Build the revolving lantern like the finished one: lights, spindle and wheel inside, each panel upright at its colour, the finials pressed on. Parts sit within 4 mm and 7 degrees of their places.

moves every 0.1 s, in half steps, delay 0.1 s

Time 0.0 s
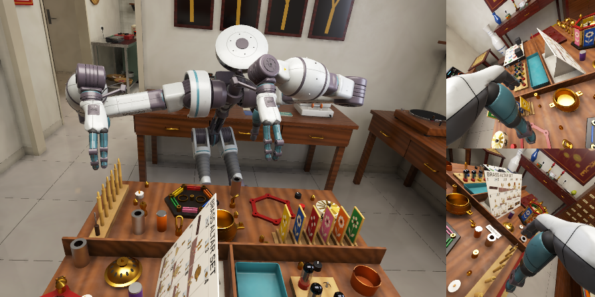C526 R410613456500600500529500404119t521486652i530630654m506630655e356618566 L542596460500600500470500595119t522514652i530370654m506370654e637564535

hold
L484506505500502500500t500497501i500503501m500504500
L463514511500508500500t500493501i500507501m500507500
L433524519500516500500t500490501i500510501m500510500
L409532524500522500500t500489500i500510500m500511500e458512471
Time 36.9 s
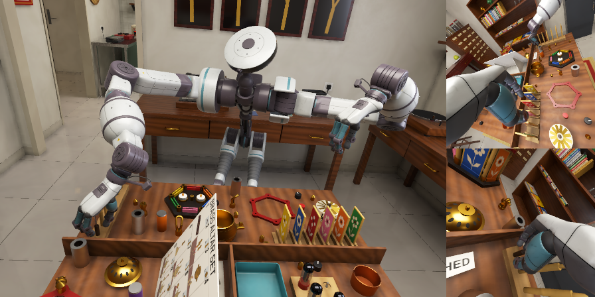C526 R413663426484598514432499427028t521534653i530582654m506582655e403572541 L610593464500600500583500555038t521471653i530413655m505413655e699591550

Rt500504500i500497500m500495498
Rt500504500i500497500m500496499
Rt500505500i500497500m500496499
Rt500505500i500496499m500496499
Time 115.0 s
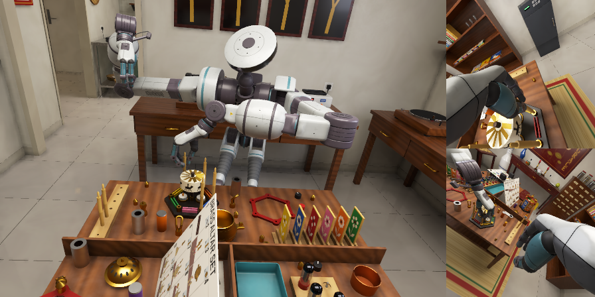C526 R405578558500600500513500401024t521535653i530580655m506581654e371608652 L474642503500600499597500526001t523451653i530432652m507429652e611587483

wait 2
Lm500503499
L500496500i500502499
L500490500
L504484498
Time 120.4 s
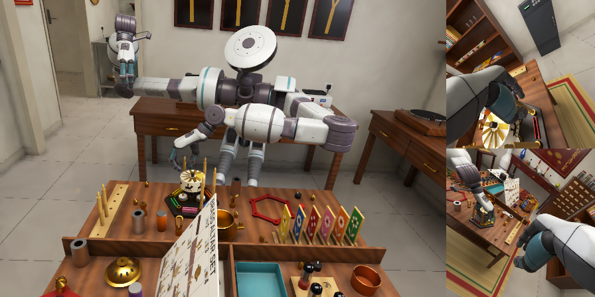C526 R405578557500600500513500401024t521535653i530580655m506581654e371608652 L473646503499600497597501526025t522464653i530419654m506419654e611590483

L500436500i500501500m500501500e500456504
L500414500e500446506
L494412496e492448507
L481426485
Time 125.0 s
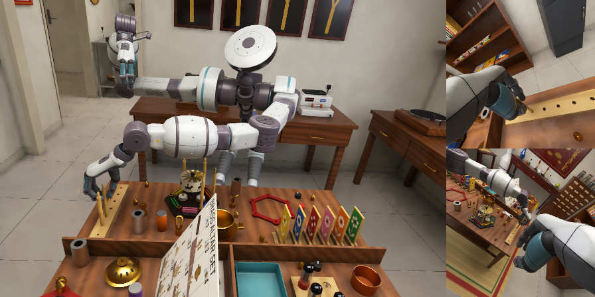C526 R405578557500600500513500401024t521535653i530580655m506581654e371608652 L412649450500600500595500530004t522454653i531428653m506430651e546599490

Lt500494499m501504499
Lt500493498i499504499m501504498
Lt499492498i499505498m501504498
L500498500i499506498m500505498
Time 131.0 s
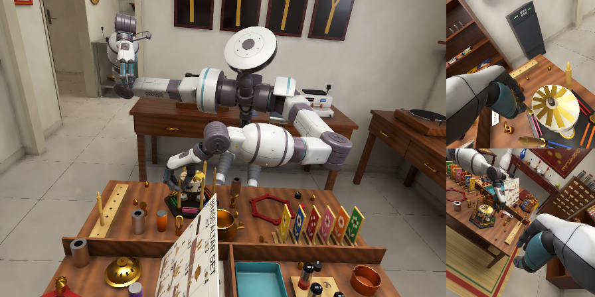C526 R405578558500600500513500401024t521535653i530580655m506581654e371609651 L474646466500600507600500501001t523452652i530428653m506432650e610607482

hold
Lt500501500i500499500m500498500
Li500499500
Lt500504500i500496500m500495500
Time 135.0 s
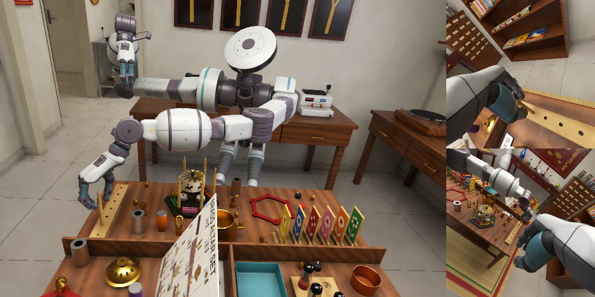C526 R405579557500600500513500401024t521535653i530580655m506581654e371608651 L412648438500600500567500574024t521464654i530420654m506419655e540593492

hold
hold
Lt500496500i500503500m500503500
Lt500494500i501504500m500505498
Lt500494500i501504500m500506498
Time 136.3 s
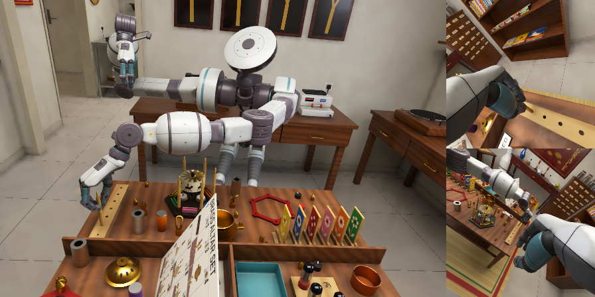C526 R405578557500600500513500401024t521535653i530580655m506581654e371608651 L412649438500600500567500574001t523451652i530431652m505429652e540593492

Lt499490496
L500496500t499489496i500503499m500503499
L500482500
L500460502
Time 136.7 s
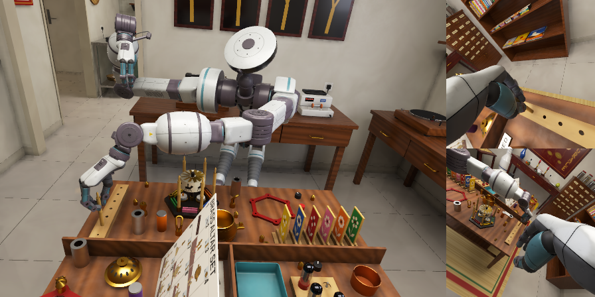C526 R405578557500600500513500401024t521535653i530580655m506581654e371608651 L412648438500600500567500574000t522450652i530431652m506429652e540593492

L506436506e506464498
L515420515e522450495
L538420536500502500500e553446482
L562430556
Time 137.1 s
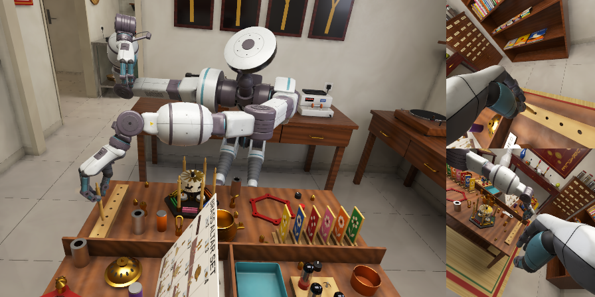C526 R405579557500600500513500401024t521535653i530580655m506581654e371609651 L413635440500600499567501574000t523449652i530431652m505428652e545584490

L585452574
L596470586502502500500e608470469
L600484592502504498500e611474475
L602492591e603478481
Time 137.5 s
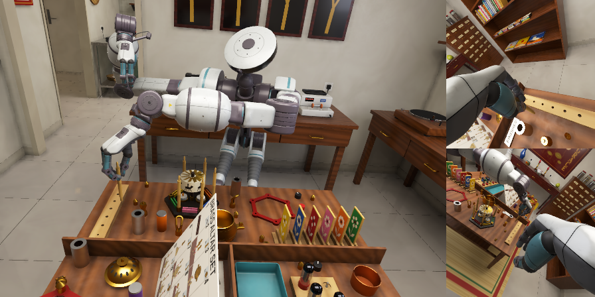C526 R405579557500600500513500401024t521535653i530580655m506581654e371609651 L430626456499600498568502573000t523449652i530431652m505428652e567577485

L600496594504504498500e599484485
Re500498500 L598498590504504498500e594486492
L588510580e576492495
L571516565
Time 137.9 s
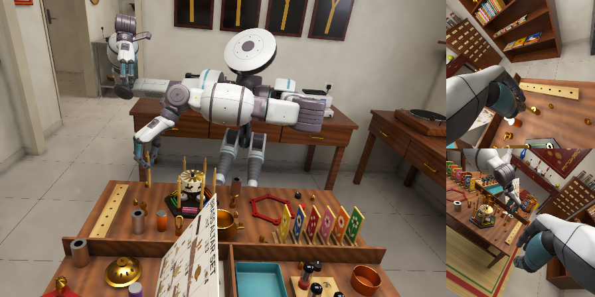C526 R405578557500600500513500401024t521535653i530580655m506581654e371608651 L449625475499600499570502571000t523449652i530431652m505428652e586574483

L545542543
L521544519502502498500
L504534504
hold
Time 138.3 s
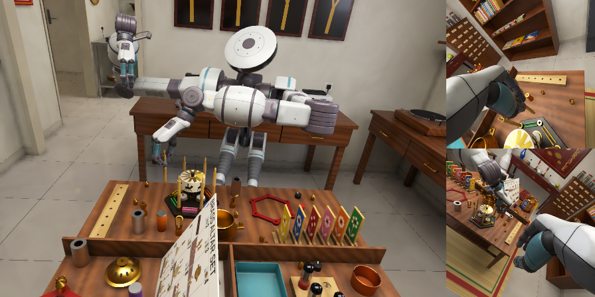C526 R405579558500600500513500401024t521535653i530580655m506581654e371608652 L457632483499600499571501571000t523449652i530431652m505428652e592578482

L500500502502500498500
hold
hold
hold
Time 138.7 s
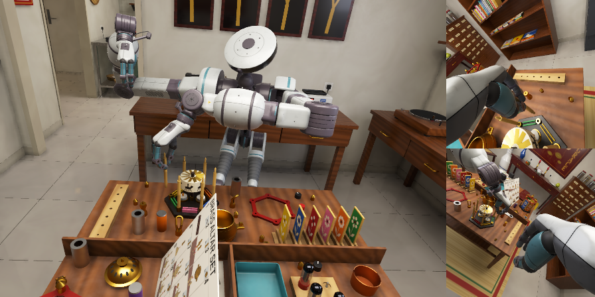C526 R405578558500600500513500401024t521535653i530580655m506581654e371608652 L458632483500600500571500571000t523449652i530431652m505428652e591578482

hold
hold
L506508504498500502500
L513518507496500504500
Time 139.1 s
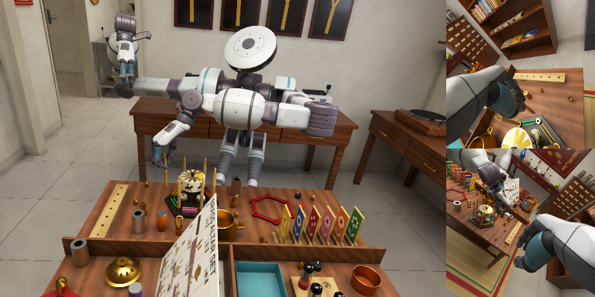C526 R405578557500600500513500401024t521535653i530580655m506581654e371608651 L458632483500600500571500571000t523449652i530431652m505428652e592578482

L519526509e518508499
L519524509496500502500
L519524509496500502500
L517522509496500502500
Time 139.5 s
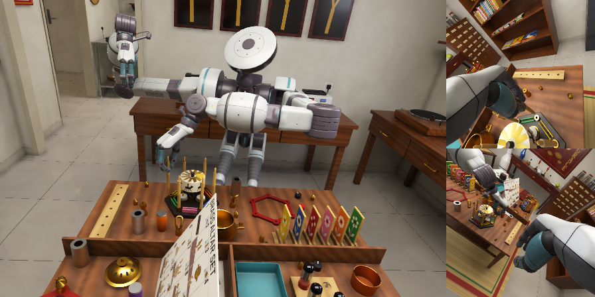C526 R405578557500600500513500401024t521535653i530580655m506581654e371608651 L461637484498600497571504571000t523449652i530431652m505428652e596580482

L511516507
hold
L500500500
hold
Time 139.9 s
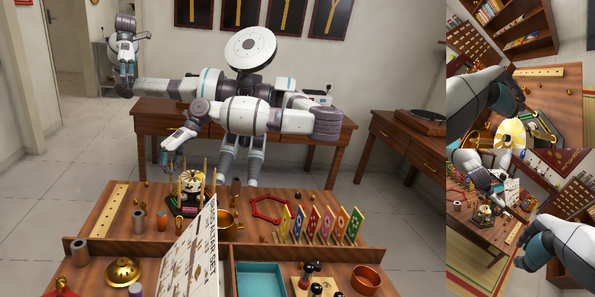C526 R405578558500600500513500401024t521535653i530580655m506581654e371608651 L463640486497600496571505571000t523449652i530431652m505428652e597581482

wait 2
L500502500
L500504500498500498500
L500508500
L498508500
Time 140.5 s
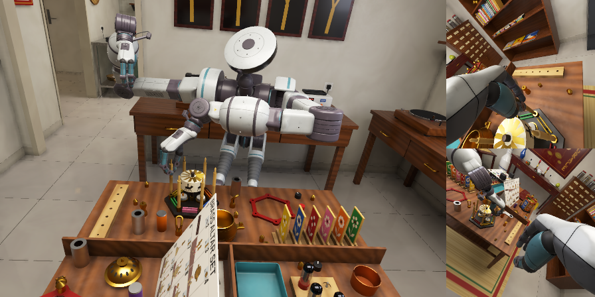C526 R405578557500600500513500401024t521535653i530580655m506581654e371608651 L463641485498600495571505571000t523449652i530431652m505428652e596581482

L500512500
L500512500
L500512500
L500510500
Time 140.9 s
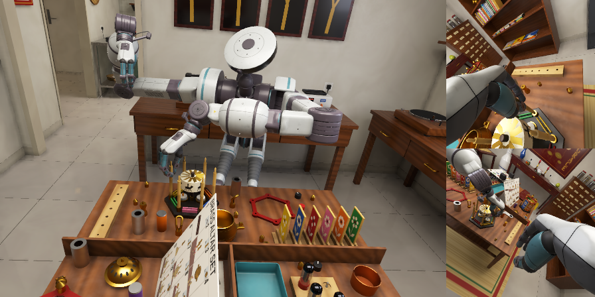C526 R405578557500600500513500401024t521535653i530580655m506581654e371608651 L463643485498600495571505571000t523449652i530431652m505428652e596583482

L500512500
L500512500
L500512500
L500512500
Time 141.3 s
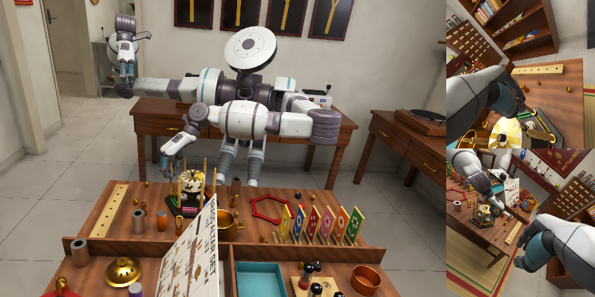C526 R405578557500600500513500401024t521535653i530580655m506581654e371608651 L463645485498600495571505571000t523449652i530431652m505428653e596584481

L500510500
Le502496500
hold
hold
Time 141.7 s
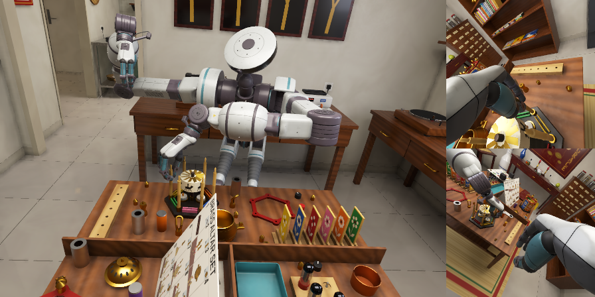C526 R405578557500600500513500401024t521535653i530580655m506581654e371609651 L463646485498600495571505571000t523449652i530431652m505428653e596584481

Lt499496499i500503499m500503499
L498498498t500499500i500501500m500501500
L496498496t500501500i500499500m500499500
L496498496
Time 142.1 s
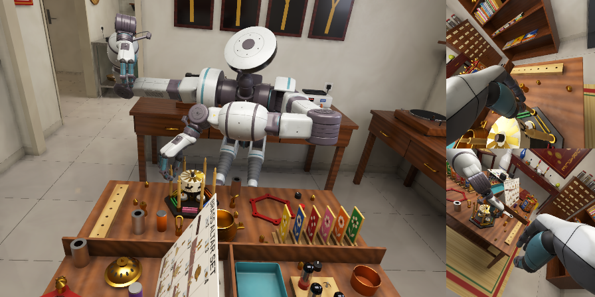C526 R405578557500600500513500401024t521535653i530580655m506581654e371608651 L462646485498600495571505571001t523451652i530430653m505428653e596584481

Li500499500m500499500
Lt500500499i500498500m500499500
Lt500502499i500496500m500497500
Lt499509500i500491501m500492500
Lt499513501i500491502m500493501
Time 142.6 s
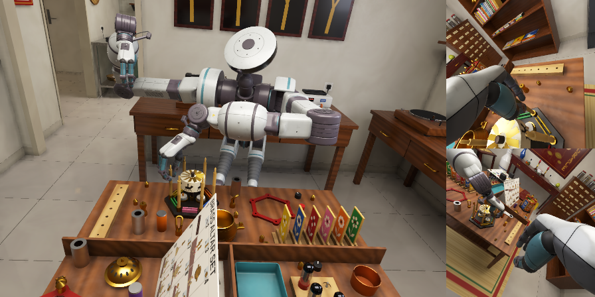C526 R405578557500600500513500401024t521535653i530580655m506581654e371608651 L462646485498600495571505571010t522455652i530425653m505423653e595584481

Lt499510501
Lt500505501m501499501
L500486500t500499501i499502501m501502501
L500458500t500497500i499501500m501500500
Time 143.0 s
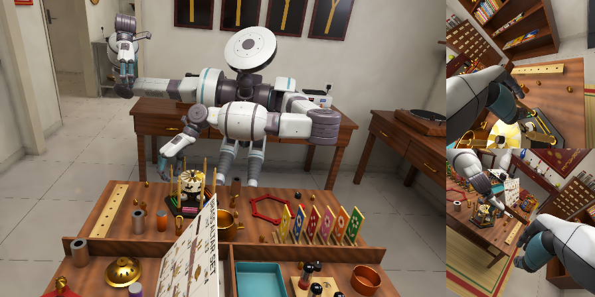C526 R405578557500600500513500401024t521535653i530580655m506581654e371609651 L462645485498600495571505571025t521464653i530419655m506419654e596584481

L500430500t500492499i500504499m500501500e500460506
L500410500t500499500i500502500e505448508
L510410495500502500500m500502500e519448509
L529428486500504500500i500499500
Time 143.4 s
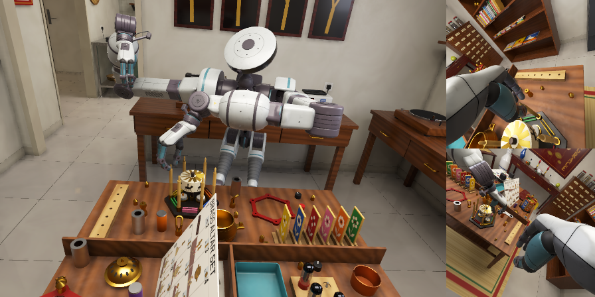C526 R405578558500600500513500401024t521535653i530580655m506581654e371609651 L462629485498600495571505570019t521461653i530422655m506420654e597575483

L560454470500508500500
L591480454502514500500e607508509
L615494444502520500500e631518517
L624502442502522498500e642526525
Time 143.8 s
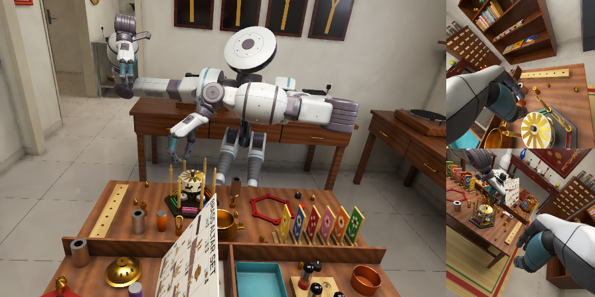C526 R405579557500600500513500401024t521535653i530580655m506581654e371609651 L479623477498600495577505563020t521462653i530422654m506422654e617575486

L624504442502524498500e634532531
L622506442502526498500e627534538
L624506440502528498500e617536542
L624504440504528498500e607534545
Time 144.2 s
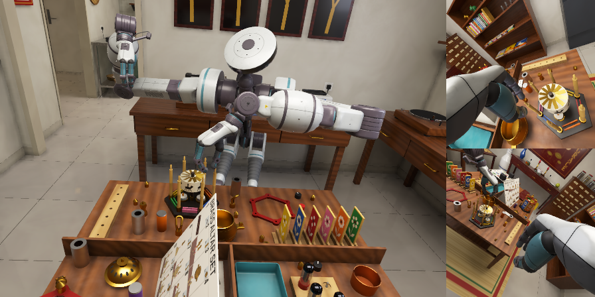C526 R405578557500600500513499401024t521535653i530580655m506581654e371608651 L505624466498600496588504548020t521462653i530422654m506422654e643581494

L624506440504528498500e595532546
L624506440502528498500e581530545
L622504440502528498500e573532543
L622504440502528498500e559528538
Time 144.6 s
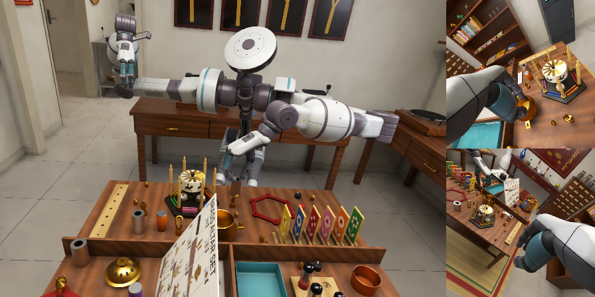C526 R405578557500600500513500401024t521535653i530580655m506581654e371609651 L531625454498600497595502530020t521462653i530422654m506422654e661588504

L624506440502526498500e553526537
L624506440502524498500e544520533
L617512444502522496500e534518526
L603520451502518496500e525516520
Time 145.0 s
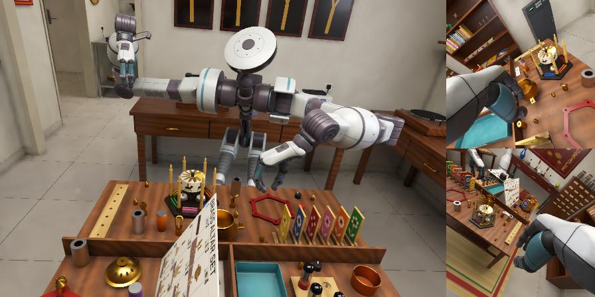C526 R405578557500600500513500401024t521535653i530580655m506581654e371609651 L556626443498600498599502513020t521462653i530422654m506422654e671593511

L578534463502512496500e519516517
L546544475502508498500e509514507
L519542491
L504526498
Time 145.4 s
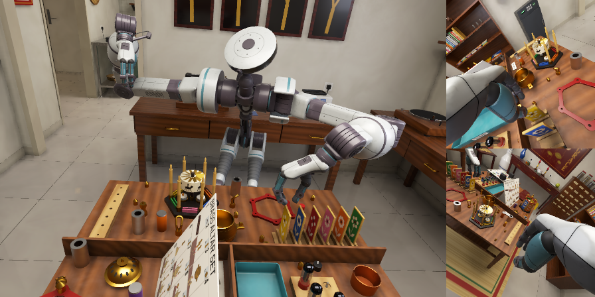C526 R405579558500600500513500401024t521535653i530580655m506581654e371609651 L568634438499600500600501506020t521462653i530422654m506422654e673597514

hold
hold
L500500500
hold
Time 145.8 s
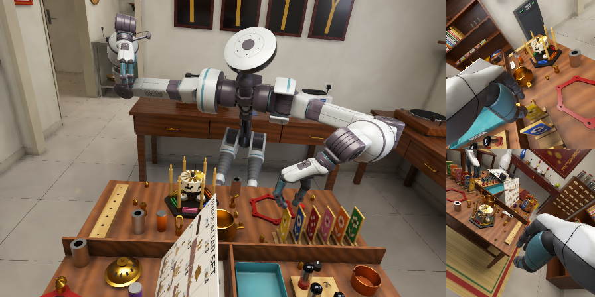C526 R405578558500600500513500401024t521535653i530580655m506581654e371609651 L568634438500600500600500506020t521462653i530421654m506422654e673597513

hold
L500520500
L500538500500502498500
L502546500
L500538498
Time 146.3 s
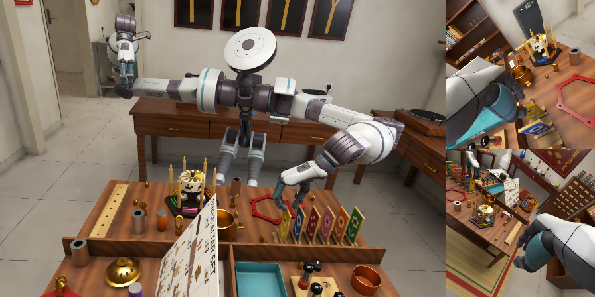C526 R405578558500600500513500401024t521535653i530580655m506581654e371609651 L568640438501600500600500506020t521462653i530421654m506422654e673599513

L500524500
hold
hold
hold
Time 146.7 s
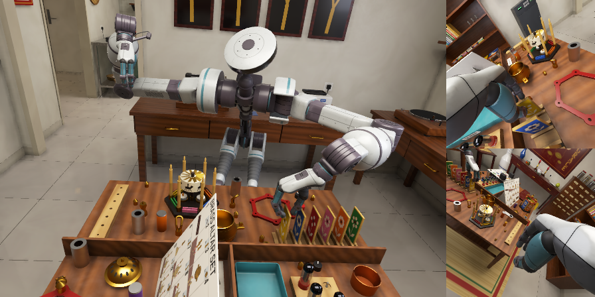C526 R405578557500600500513500401024t521535653i530580655m506581654e371609651 L568644438500600500600500506020t521462653i530421654m506422654e673600514

Lt500496500i500503500m499503500
Lt500494500i501503500m500504500
Lt500494500i501503500m500505499
Lt501493499i500503500m500505499
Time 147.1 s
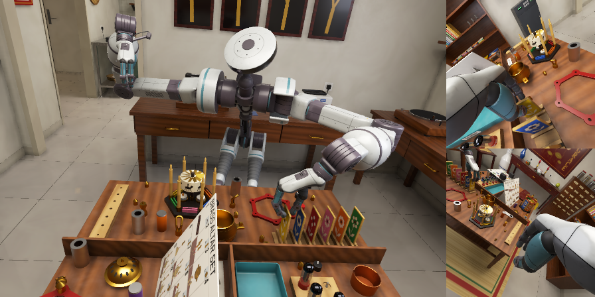C526 R405578557500600500513500401024t521535653i530580655m506581654e371609651 L568644438500600500600500506012t522457653i531424654m506425654e673600514

Lt501492499i500503500m500505499
Lt501492499i500504500m500505499
Lt501493499i500505499m500505498
Lt501491497i499506498m501506497
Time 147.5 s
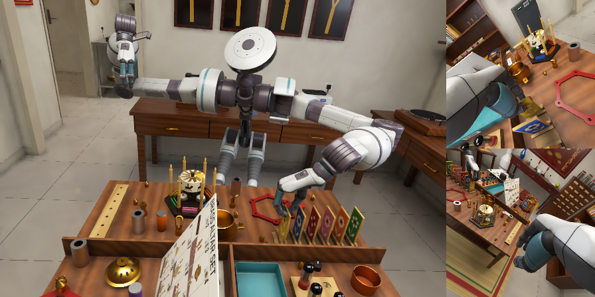C526 R405578558500600500513500401024t521535653i530580655m506581654e371609651 L568643438500600500600500506002t522451653i531428654m506429653e674600514

Lt501491497i499507498m501506497
Lt500490497m501506497
Lt500488496
Lm500506497
L500498500
L500480500
L500456500e498480498
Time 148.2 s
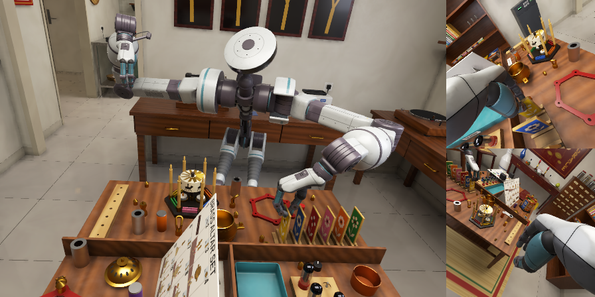C526 R405578557500600500513500401024t521535653i530580655m506581654e371609651 L568642438500600500600500505001t522451653i530429654m506430653e673600514

L494424502500502500500e491468493
L487400509500506500500e483462485
L467386520500510500500e475460480
L446386532500514500500e464456472
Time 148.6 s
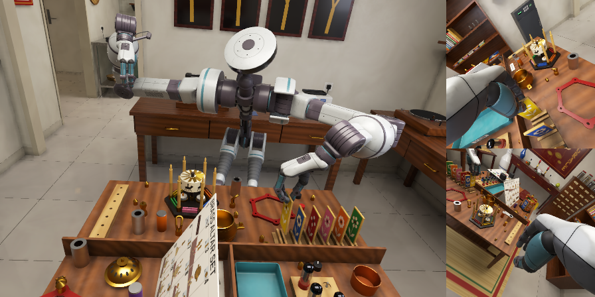C526 R405578558500600500513500401024t521535653i530580655m506581654e371609651 L565624440500600500600500502001t522451653i530429654m506430653e671593511

L423398543500516500500e454456467
L409416552500516500500e447464463
L396432559500518500500e439470460
L392450565502520500500e433472458
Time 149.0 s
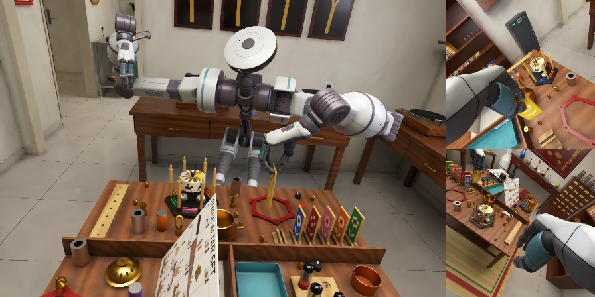C526 R405579558500600500513500401024t521535653i530580655m506581654e371609651 L547606449500600499600500490001t522451653i530429654m506430653e660585504

L386460568502520500500e427472459
L384470568500520500500e425476461
L382474570500520502500e419476461
L382480570500522502500e411478462
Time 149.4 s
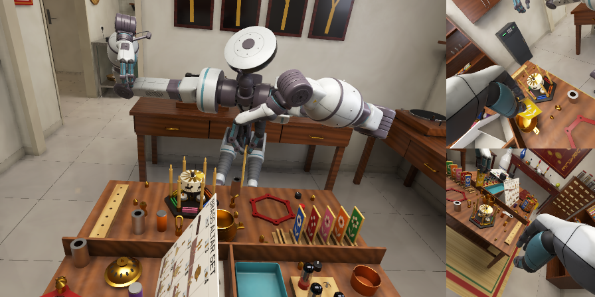C526 R405578557500600500513500401024t521535653i530580655m506581654e371608651 L523598463500600499597499476001t522451653i530429654m506430653e645579495

L382482570500520502500e407484464
L382480568500520502500e402482466
L382480568502520502500e396478473
L382480570502518500500e390478475
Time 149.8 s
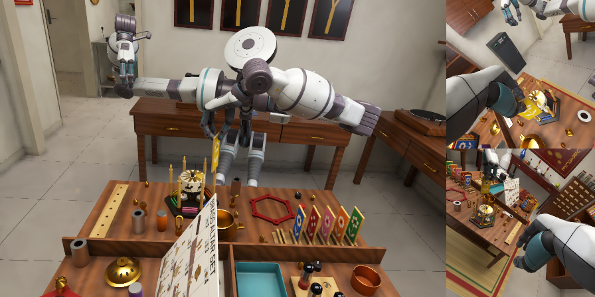C526 R405578557500600500513500401024t521535653i530580655m506581654e371608651 L499595476500600500592500462001t522451653i530429654m506430653e625575488

L382482570500516500500e391478481
L386484568500514502500e395480487
L402498561500512502500e409486492
L421512547500508502500e429498495
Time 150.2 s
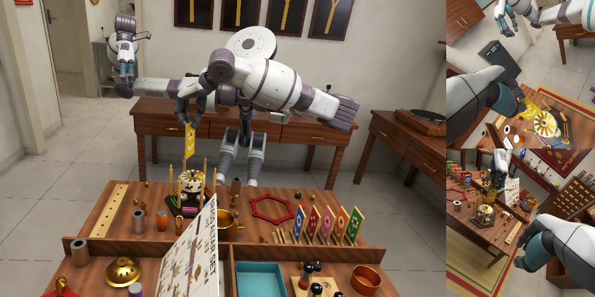C526 R405578558500600500513500401024t521535653i530580655m506581654e371608651 L475592490500600500588500452001t522451653i530429654m506430653e603570484

L452530529e456510495
L477538512500502502500e484518495
L496528502500502502500
L502512500
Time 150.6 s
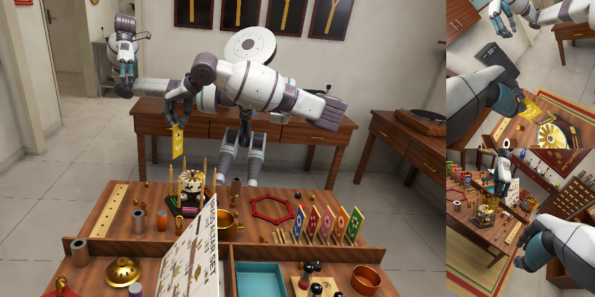C526 R405578557500600500513500401024t521535653i530580655m506581654e371608651 L468598494500600500587500450001t522451653i530429654m506430653e597573483

hold
hold
hold
hold
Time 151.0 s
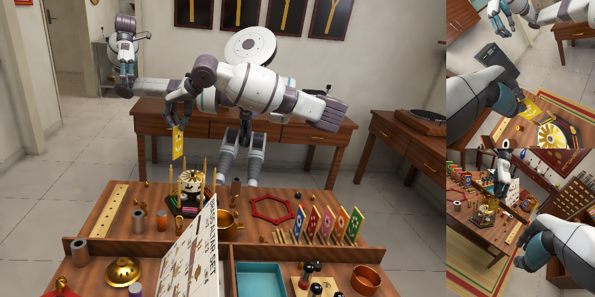C526 R405578558500600500513500401024t521535653i530580655m506581654e371609651 L468598494500600500587500450001t522451653i530429654m506430653e597573483

hold
L500508500502506498500
L498520500506512496500
L492550503501510492500
L486578505495504488500e474520496
